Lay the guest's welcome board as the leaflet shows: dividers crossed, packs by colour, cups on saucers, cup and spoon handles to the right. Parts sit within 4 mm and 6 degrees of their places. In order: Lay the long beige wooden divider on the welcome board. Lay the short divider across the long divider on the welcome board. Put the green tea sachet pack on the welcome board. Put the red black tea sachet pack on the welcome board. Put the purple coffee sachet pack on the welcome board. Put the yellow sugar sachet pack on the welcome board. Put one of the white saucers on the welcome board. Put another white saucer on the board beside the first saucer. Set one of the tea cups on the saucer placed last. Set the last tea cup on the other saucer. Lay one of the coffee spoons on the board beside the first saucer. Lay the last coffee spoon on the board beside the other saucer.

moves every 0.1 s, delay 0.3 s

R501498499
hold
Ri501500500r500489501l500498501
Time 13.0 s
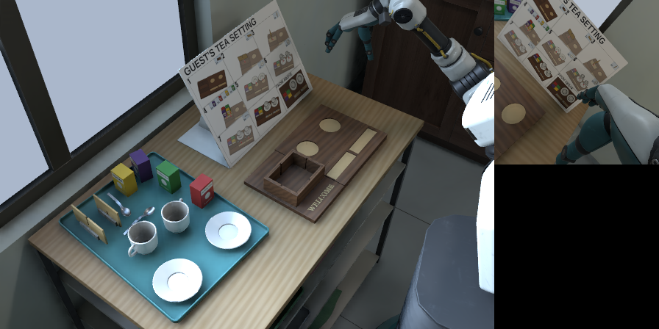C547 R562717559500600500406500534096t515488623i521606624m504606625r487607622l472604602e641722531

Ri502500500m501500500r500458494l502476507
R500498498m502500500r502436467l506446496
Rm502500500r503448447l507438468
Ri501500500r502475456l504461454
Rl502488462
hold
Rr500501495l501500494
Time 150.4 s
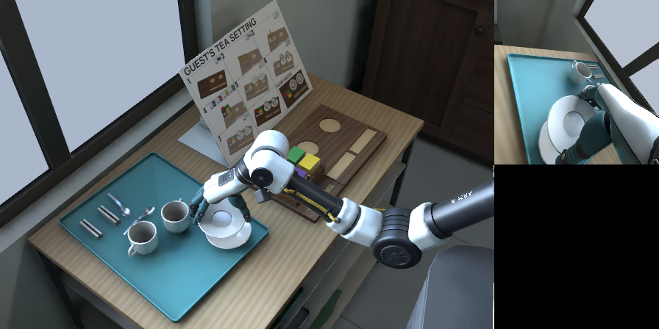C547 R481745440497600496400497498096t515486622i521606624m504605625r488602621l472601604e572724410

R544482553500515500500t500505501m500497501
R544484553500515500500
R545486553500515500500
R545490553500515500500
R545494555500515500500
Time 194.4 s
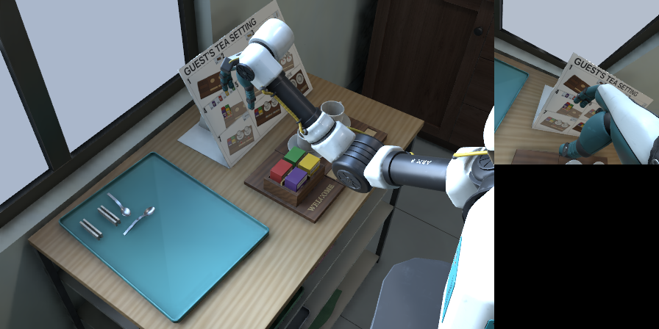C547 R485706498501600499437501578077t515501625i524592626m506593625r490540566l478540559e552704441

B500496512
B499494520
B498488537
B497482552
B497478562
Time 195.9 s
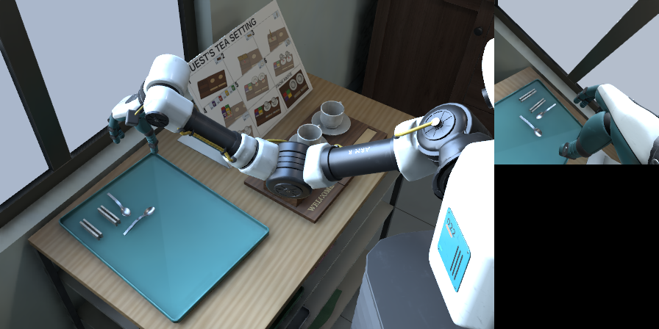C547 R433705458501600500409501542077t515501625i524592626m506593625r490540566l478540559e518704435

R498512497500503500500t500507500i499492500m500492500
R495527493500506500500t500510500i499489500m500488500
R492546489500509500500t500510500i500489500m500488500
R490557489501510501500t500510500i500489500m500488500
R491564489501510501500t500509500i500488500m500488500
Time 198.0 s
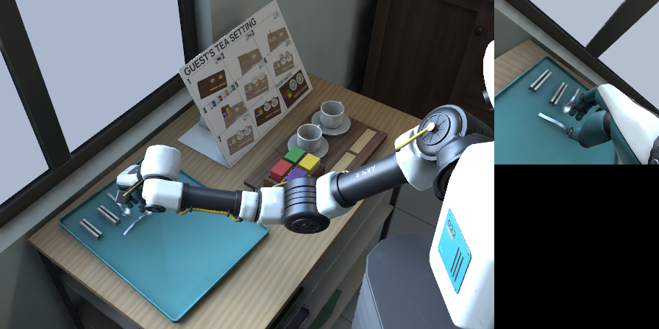C547 R427752451500600500421500561015t515531625i524562625m506562626r490540566l479539559e525717423

R498510496
R496522493500499500500
R497529493
R499524497
R501514499
hold
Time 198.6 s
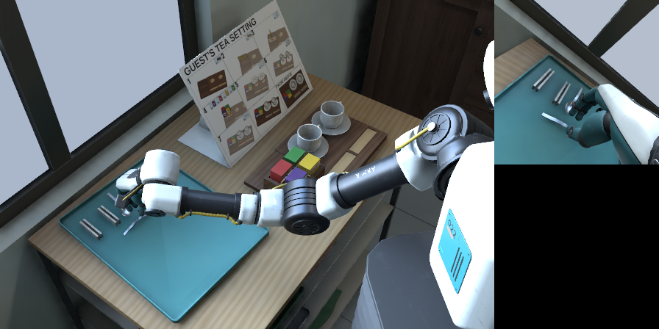C547 R426757450500600500420500561015t515531625i524562625m506562626r490540566l479539559e525717421

hold
R501499499
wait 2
R501497499t500506500i500495500m500494500
R501496499
Rt500507500i500495500m500494500
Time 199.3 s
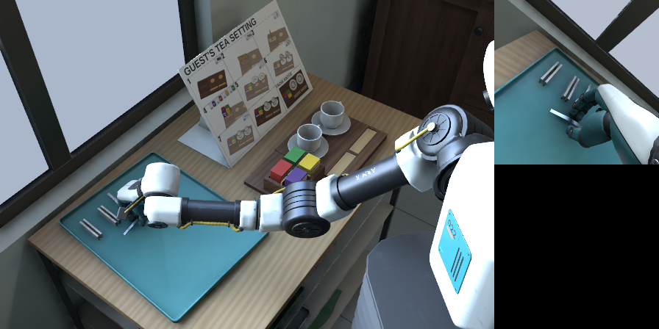C547 R426763449500600500420500560015t515531625i524562625m506562626r490540566l479539559e525717420

Rt500506500i500495500m500494500
Rt500501499i500495500m500496499
Rt500504499i500499500m500498499
Rt500509497i499498499m499497498r500500498l500501499
Rt501510497r500500497l501500497
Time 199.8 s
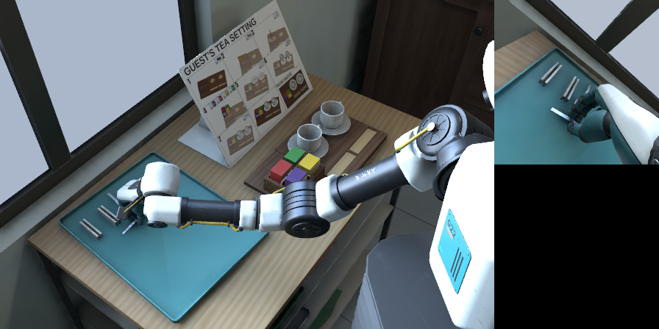C547 R426762449500600500420500560004t515537625i524557626m507555627r490540566l479539559e525717420

Ri499497499m500495498
R502495500r500500497l501501497
R505484499500497500500
R509471499500492500500t500507498i499496498r500500497l500501498
R518462498500482500500
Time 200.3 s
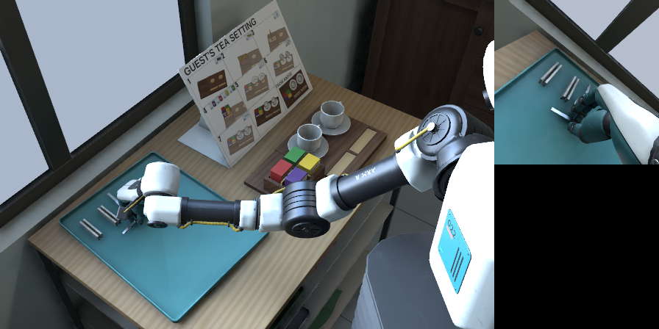C547 R426762449500600500420500560003t515538625i524557626m507555626r490540563l479539556e525717421

R527459497500472500500
R535459495500465500500t500508498r500501499l500501499
R541457494500458500500
R541463494500458499500
R534476494500464499500
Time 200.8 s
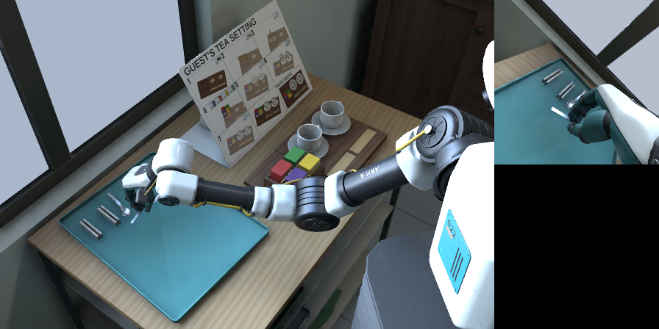C547 R435746449499600500405499532003t515537625i523556625m507555626r490540560l479540554e534722431

R523490495499476499500r500501499
R512498497499488499500
hold
R501499499
hold
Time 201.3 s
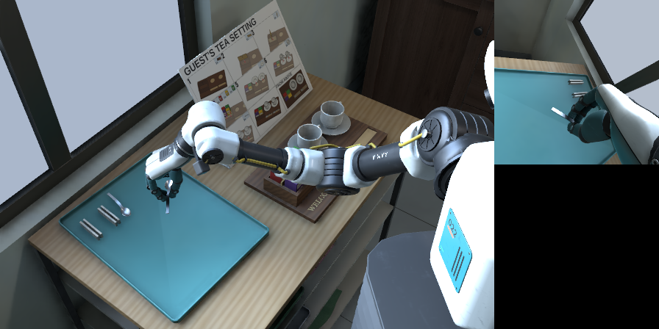C547 R448737447500600501401500483003t515537625i523556625m507555626r490542559l479541554e545720451

hold
B498498502
B493494505
B487489508
B481484512
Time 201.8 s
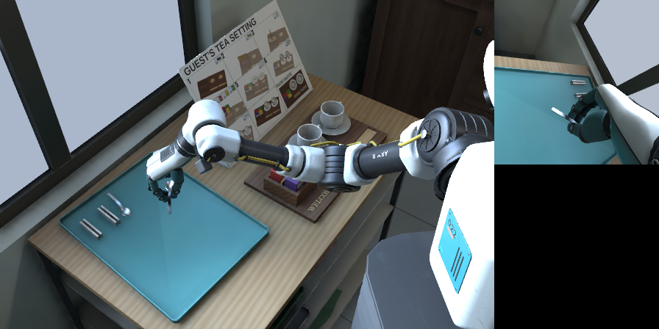C547 R448737447500600500402500483003t515537625i523556625m507555626r490542559l479541554e545719451

B475480515
B471476518
B467473520
B465470522
Ri500498500 B463468523
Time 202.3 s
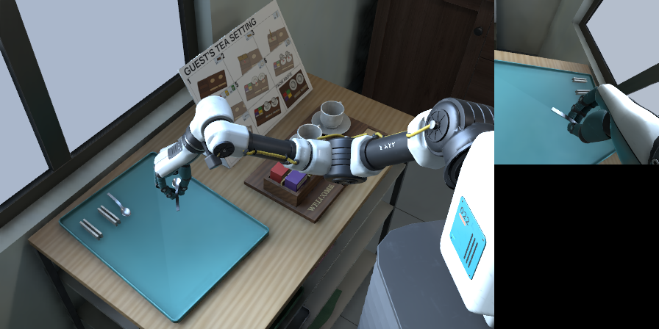C547 R454737451500600500402500478003t515537625i523556625m507555626r490542559l479541554e551719460

B462467524
B462468524
B464469523
B466471522
B469474520
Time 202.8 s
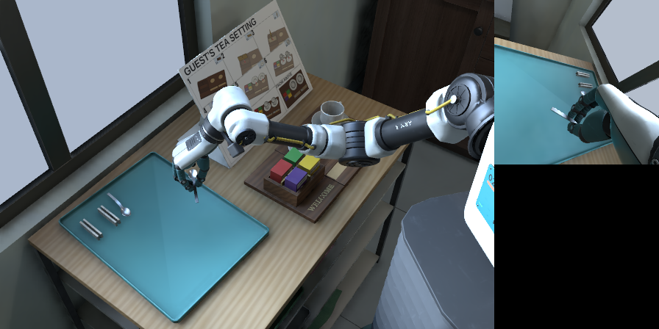C547 R463737457500600500404500471003t515538625i524557626m507555626r490542559l479541554e558719471

B473477517
B478481514
B483486511
B489491507
hold
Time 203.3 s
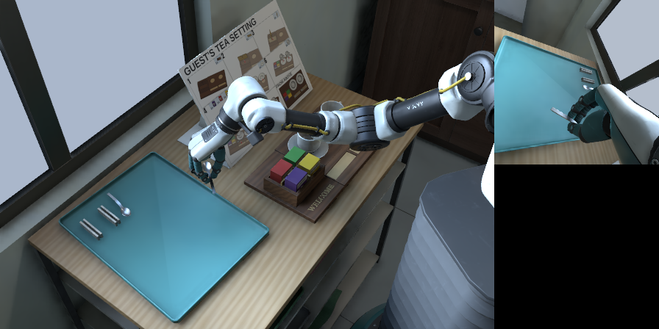C547 R471737463500600500407500464003t515538625i524557626m507555626r490542559l479541554e565720484

B496498502
B490495505
B481491510
B474486514
B467482517
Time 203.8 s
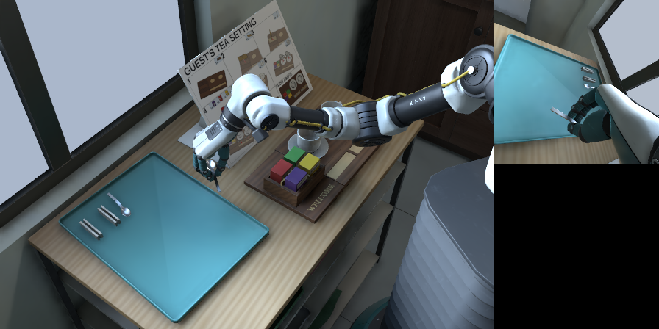C547 R473737464501600501408501462003t515538625i524557626m507555626r490542559l479541554e568720489

B461479520
B457477523
B454476525
B453475525
B453475525
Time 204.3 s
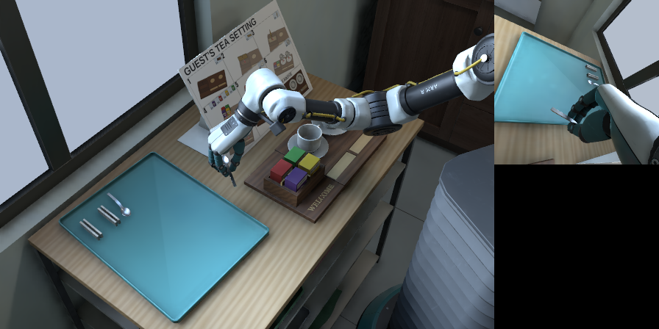C547 R485737469500600500410500456003t515538625i524557626m507555626r490542559l479541554e577719500

B454475524
B458477522
B463480520
B468483518
B474487514
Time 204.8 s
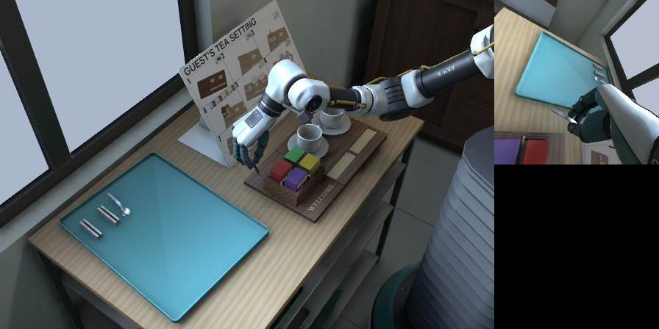C547 R499737476500600500415500448003t515538625i524557626m507555626r490542559l479541554e587719514

B482491509
Rt501507498i499496499 B490495505
hold
R499499498500500500500
hold
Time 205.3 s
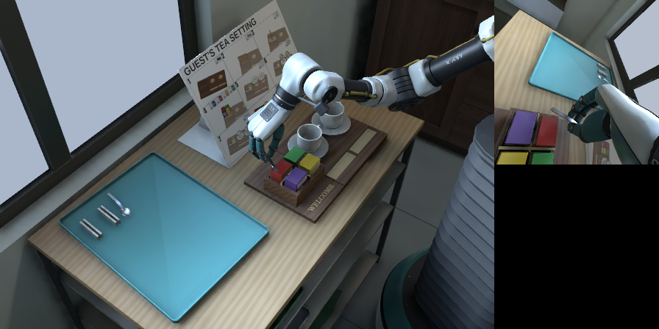C547 R506737480500600500417500444003t515537625i524557626m507555626r490542559l479541554e592720522

hold
hold
R499489511500492500500
R499481520500482500500
R509479526500468501500
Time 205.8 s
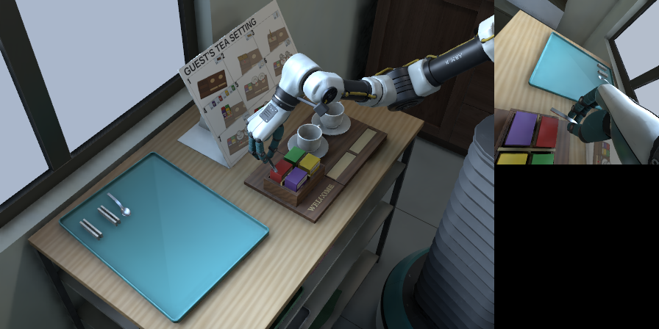C547 R505737479500600500417500444003t516537625i524556626m507555626r490542559l479541554e592719522

R526485523500458500500
R540488518499452500500
R547488513499451500500
R551489510499451500500
R554491508500450500500
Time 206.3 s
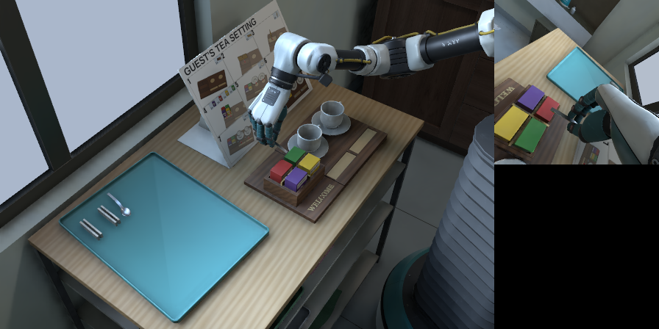C547 R510731489500600501449501414003t516537625i524556626m507555626r490542559l479541554e590708539

R556496507500450499500
R557502506500451499500
R557514505499451499500
R556527505500453499500
R546542503500462499500
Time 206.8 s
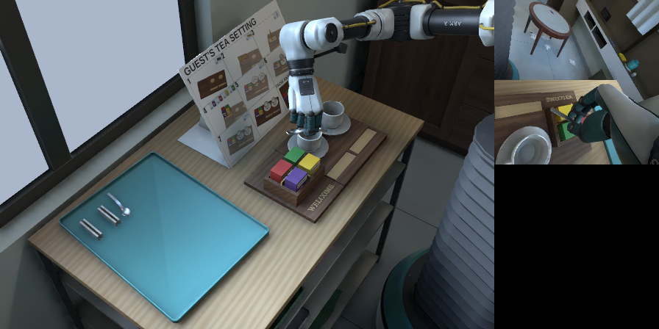C547 R534728494499600501527501404003t516537625i524556626m507555626r490542559l479541554e592691556

R534550502500473499500
R519544500500484499500
R510530500
R503518499
R502513499500499500500
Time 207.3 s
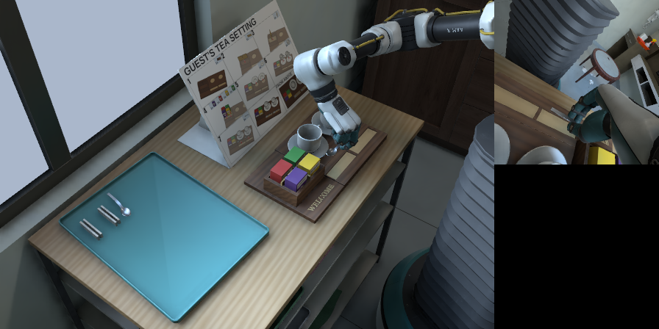C547 R555747497500600499579500439003t516537625i524556626m507555626r490542559l479541554e599702554

R501507499
hold
R501498500501500500500
hold
hold
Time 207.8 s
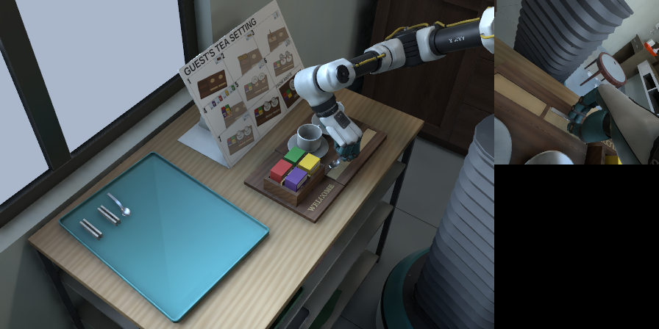C547 R556754497500600499580500441003t516537625i524556626m507555626r490542559l479541554e601707550

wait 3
R500499500
hold
hold
R501499499
hold
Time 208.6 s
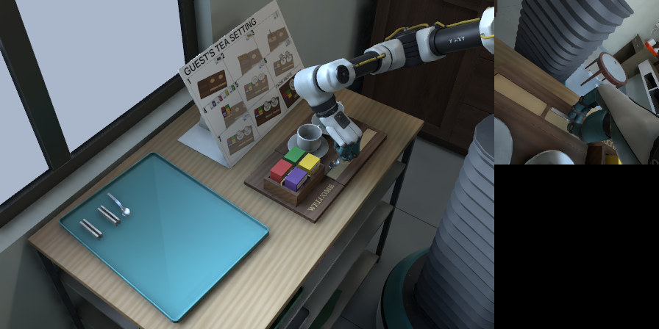C547 R556754497500600500580500441003t516537625i524556626m507555626r490542559l479541554e601708550

hold
R501504497500497500500
R501509495500494500500
R501512494500494500500
R501510497
R501507499t499507498
hold
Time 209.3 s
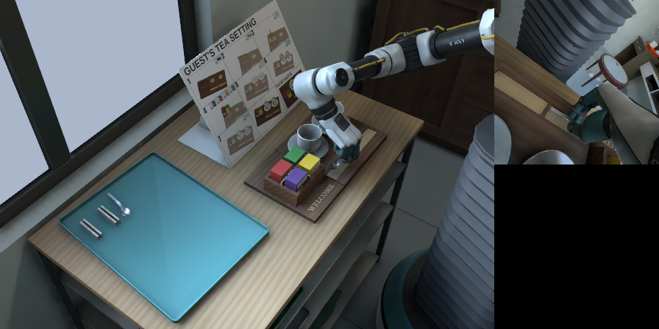C547 R556756496500600500583500445003t516537625i524556626m507555626r490542559l479541554e601713545

hold
hold
Rt500504499i500498499m499498499
Rt501500500i500501500m500499500
Rt500498500i500503500m500502500
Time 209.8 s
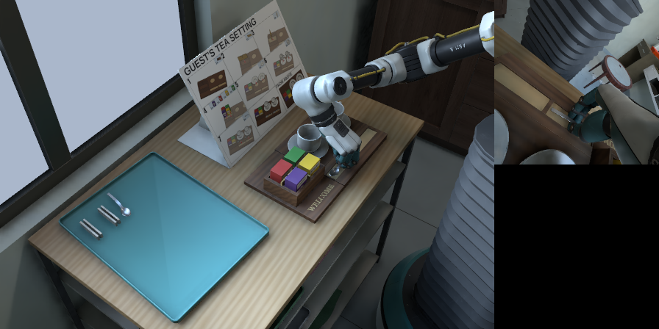C547 R556759496500600500584500446003t515537625i524556626m507555626r490542559l479541554e602715544

Rt500496500i500504500m500504500
Rt500492500i500507500m500509499r500500502l500499501
Rt500492500i500507500l500498503
Rt500492500m500507499
Rt500492500i500506500r500500502l501499503
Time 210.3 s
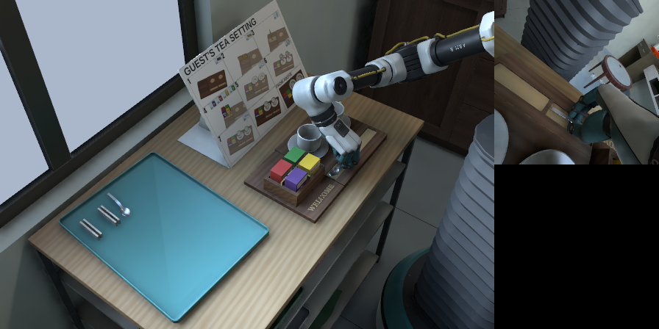C547 R556759496500600500584500446006t515536625i524558626m507557626r490542559l479541554e602714544

R500492500500501500500t499492500m499503500l501499502
R497479500500502500500t499497500i501502500m499499500r500499505l500500503
R486464500500510501500t500505500i500498500r500499503l500500502
R468455500500523501500t501508499i500496499r500499500l500501499
R451455500500535500500t500501500i500501500m501500500r500500501l500500501
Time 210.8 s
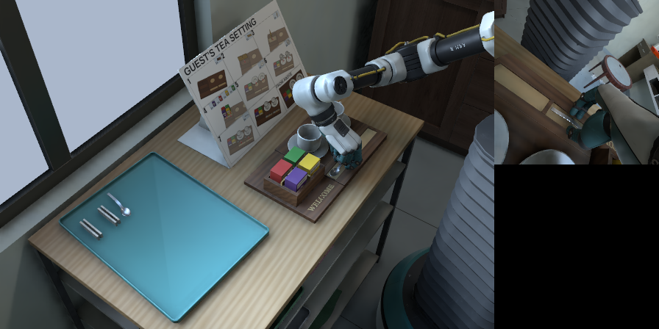C547 R556758496500600500584500445021t515529624i523565625m507565625r490542562l479539557e601714544

R440460500499543500500t500503500i500498500m500497500r500500499l500500499
R434465500499547500500t500498500i500501500m501500500r500500502l500500501
R431469501500549501500t500503500i500498500m500499500r500500499l501501499
R429470501500550501500t500498500i500501500m500501500r500500501l501500501
R430471501500550501500t500502500i500499500m500498500
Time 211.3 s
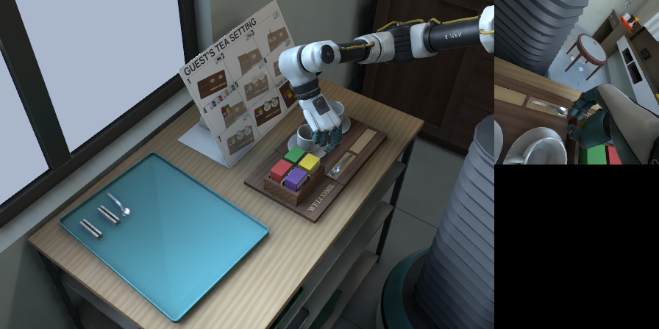C547 R536739495500600500549500413015t515533624i524563625m506563625r490541565l478539559e591701547

R430471500500551501500t500503500r500500498l500500498
R430471500500551501500
R431472500501550501500t500503499i500499500m500498499r500500497
R431473501501549501500t500496501i500500501m500501501r500500502l500500502
R441480500501543501500m500501501r500500502l500500502
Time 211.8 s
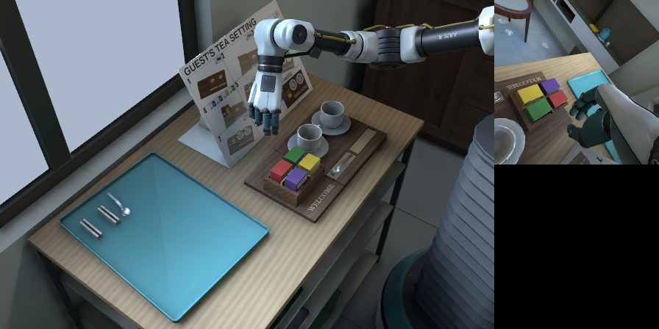C547 R505726495501600500477500403012t515534624i524562625m506561625r490540565l479539559e582700536

R457491499501532501500
R475500499502519502500r500500501l500500501
R490502499502509502500
hold
hold
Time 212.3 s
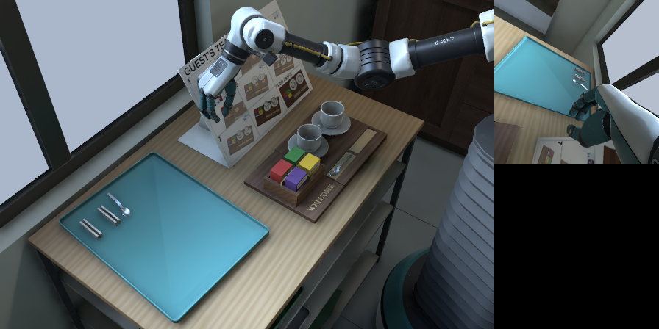C547 R475717494501600498418500443014t515533624i524562626m507562626r490540565l479539559e569694511

hold
hold
hold
hold
R503498499
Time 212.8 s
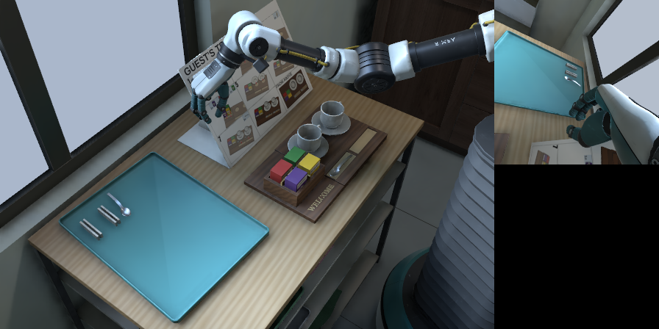C547 R472717494499600500413499450014t515532625i524562626m507562626r490540566l478539559e568693508

hold
hold
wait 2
B506500506
B515501516
B526502527
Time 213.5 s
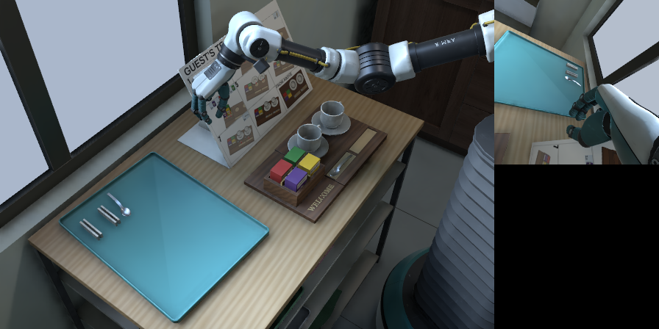C547 R472718494499600500414499450014t515532625i524562626m507562626r490540566l478539559e568694509

B534504536
B538504541
B539504542
R502497501 B536504538
B529503531
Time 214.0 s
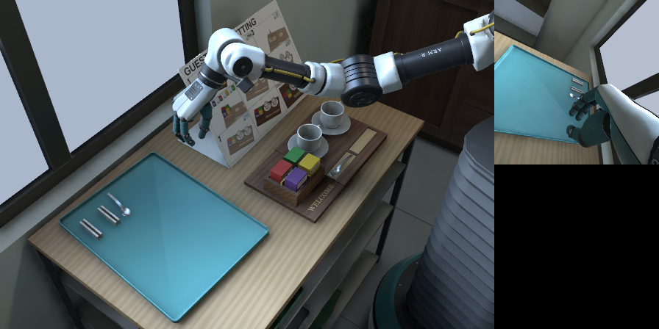C547 R459718465499600500419499441014t515532625i524562626m507562626r490540566l478539559e553693489

B520502521
B510501510
hold
hold
hold
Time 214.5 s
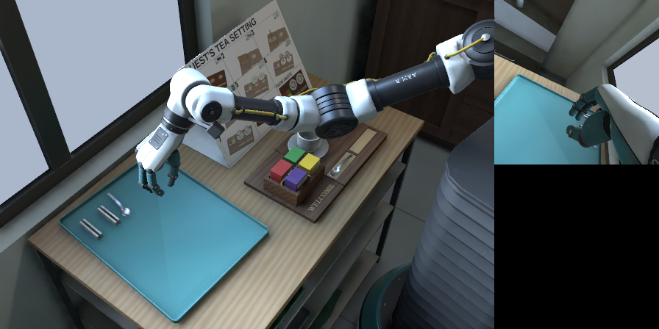C547 R449718437500600500425500434014t515532625i524562626m507562626r490540566l478539559e542694471

hold
hold
hold
hold
hold
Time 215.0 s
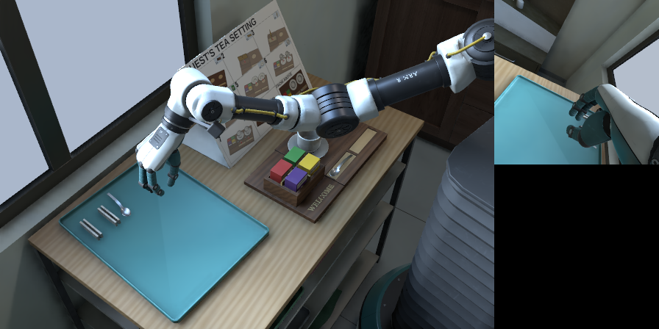C547 R449717437499600500425499434014t515532625i524562626m507562626r490540566l478539559e541693470

hold
hold
hold
R502502500e499503500
R502510500e498511500
R502520500e498521501
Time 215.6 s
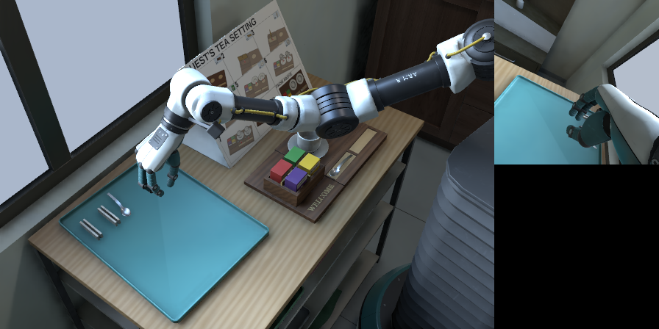C547 R449718437500600500425499434014t515532625i524562626m507562626r490540566l478539559e541693470

R501526500e498526501
R501526500500500500500e497527502
R502523500e497527502
R502520500e496527502
R502521500500500500500e496528502
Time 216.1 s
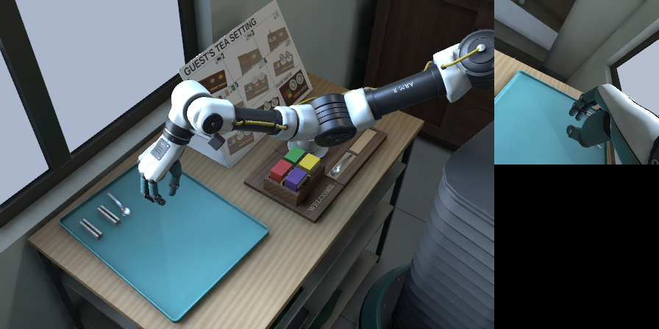C547 R449726437500600500425500434014t515532625i524562626m507562626r490540566l478539559e541700471

R502521500e496528502
R502520500e496527503
R502519500500500500500e496526503
R502517501e495525503
R501517500e495526504
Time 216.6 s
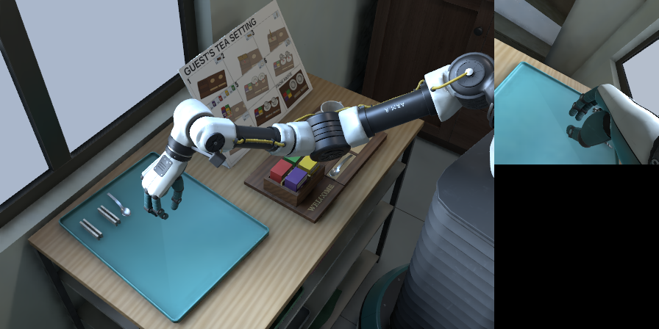C547 R449738437500600500425500434014t515532625i524562626m507562626r490540566l478539559e540714472

R501513500e494526505
R502507500499500501500e494521504
R502499500
hold
hold
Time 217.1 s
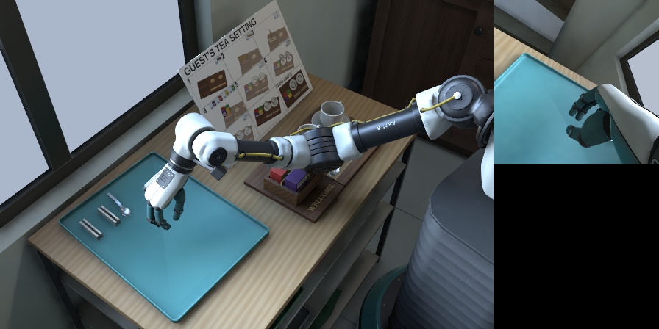C547 R449748437500600500425500434014t515532625i524562626m507562626r490540566l478539559e537730475

hold
hold
R501488512500499500500
R502475526500498500500
R502470547500496500500
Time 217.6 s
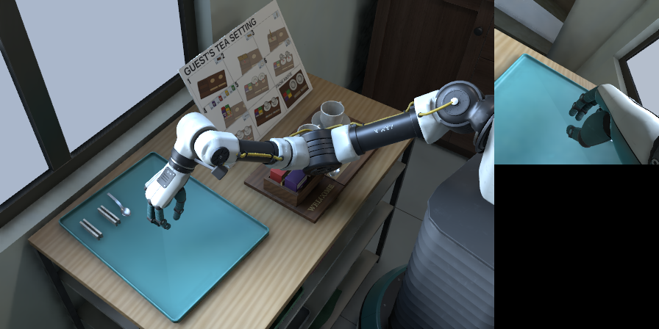C547 R450747437499600499425499434014t515532625i524562626m507562626r490540566l478539559e537730476

R503476559500494500500
R503483567501493499500
R503488565500494499500
R503497550500495500500
R503504534
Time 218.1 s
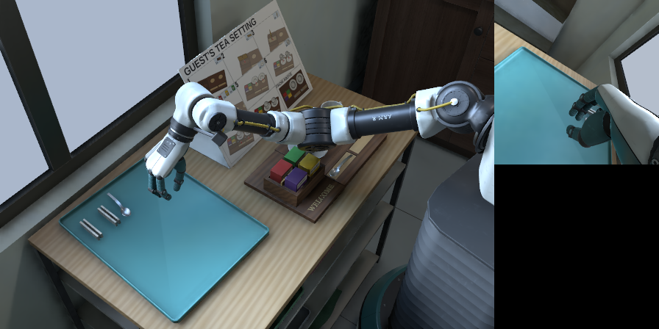C547 R449737458499600500430500429014t515532625i524562626m507562626r490540566l478539559e536721493

R503506516
R502502506
hold
hold
hold
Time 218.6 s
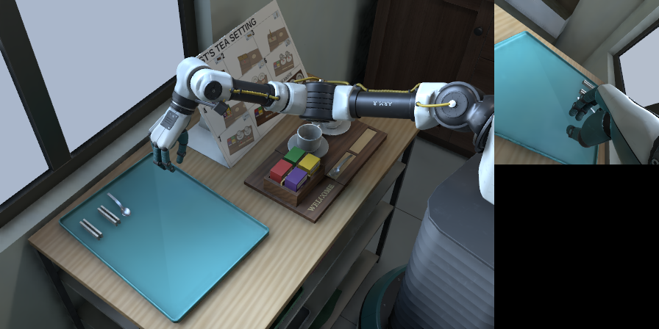C547 R449738473500600500433500425014t515532625i524562626m507562626r490540566l478539559e538715504

B501500500
B505502498
B511504496
B518506494
B524507493
B530509491
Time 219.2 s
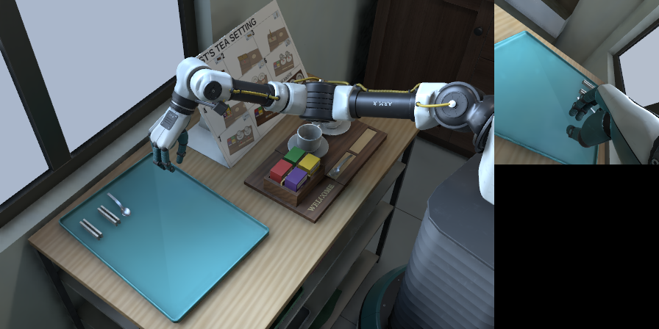C547 R449738473500600500433499426014t515532625i524562626m507562626r490540566l478539559e538715503

B534511489
B538512487
B542513486
B546515485
B548516484
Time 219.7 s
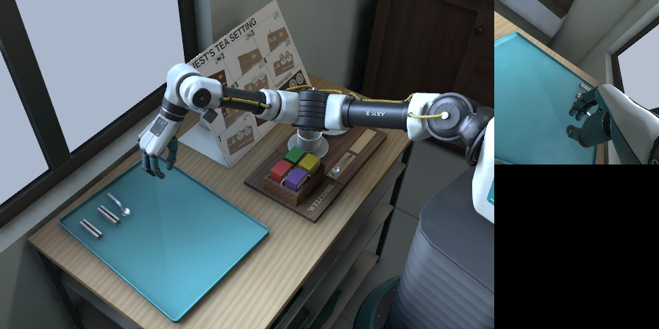C547 R441738466500600500431500428014t515532625i524562626m507562626r490540566l478539559e531716492

B550515484
B552516483
B552516483
B551516483
B550515484
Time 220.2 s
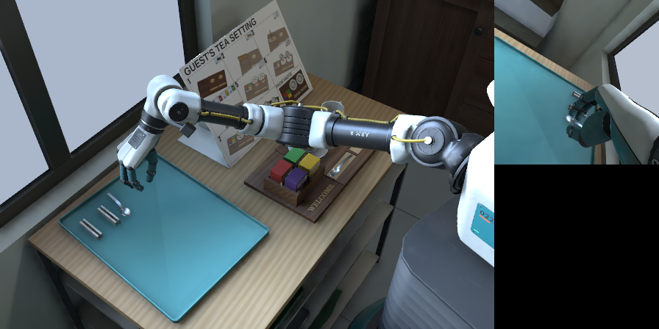C547 R429738456499600500427500432014t515532625i524562626m507562626r490540566l478539559e520715477

B547515485
B544514486
B541513486
B538512487
B533510489
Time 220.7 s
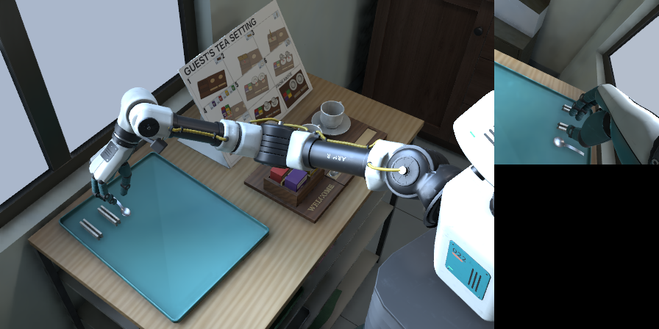C547 R416738446500600500423500436014t515532625i524562626m507562626r490540566l478539559e508715462

B527508491
B521507493
B516505495
B510503497
hold
